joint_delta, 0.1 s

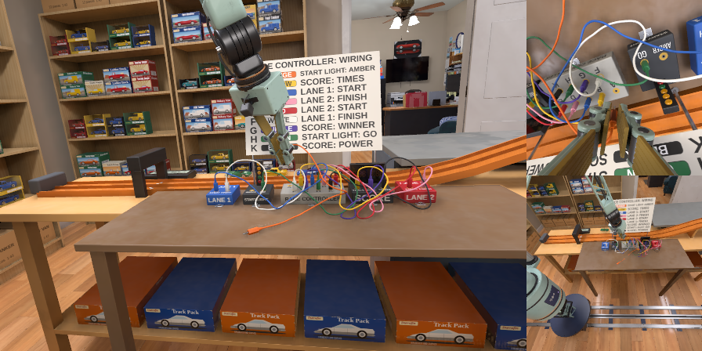R joints -37 44 113 106 11 -126, 675 567 130, 23 41 -88, -87 50 0, 11. Torso joints 200. Base. Camera 758 -313 303, -16 95 -25, 99 15 -7

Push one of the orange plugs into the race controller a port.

R499515504614506384489
